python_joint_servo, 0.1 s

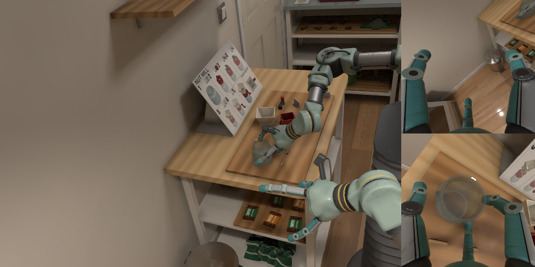R joints 83 11 -107 102 65 -103 -134, 589 -5 59, 72 -7 -69, -5 -100 5, 93, tips 0 -88 144, 32 19 147, -32 19 147. L joints -28 61 69 142 -126 92 -105, 362 433 282, 84 -13 -52, -21 -97 -9, 142, tips 0 82 147, 71 -41 147, -71 -41 147. Torso joints 373. Base. Camera 148 1037 986, 46 -67 -58, -87 -45 -18
right.servo_j([1.453, 0.192, -1.861, 1.776, 1.139, -1.792, -2.345])
right.gripper.move(0.093)
right.move_thumb(0.000, -0.088, 0.144)
right.move_index(0.032, 0.019, 0.147)
right.move_middle(-0.032, 0.019, 0.147)
left.servo_j([-0.490, 1.057, 1.196, 2.484, -2.205, 1.612, -1.838])
left.gripper.move(0.142)
left.move_thumb(0.000, 0.082, 0.147)
left.move_index(0.071, -0.041, 0.147)
left.move_middle(-0.071, -0.041, 0.147)
torso.move(0.373)
base.move(0.000, 0.000, 0.000)

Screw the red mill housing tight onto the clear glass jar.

right.servo_j([1.457, 0.195, -1.861, 1.788, 1.146, -1.800, -2.338])
right.gripper.move(0.094)
right.move_thumb(0.000, -0.090, 0.143)
right.move_index(0.033, 0.019, 0.147)
right.move_middle(-0.032, 0.018, 0.147)
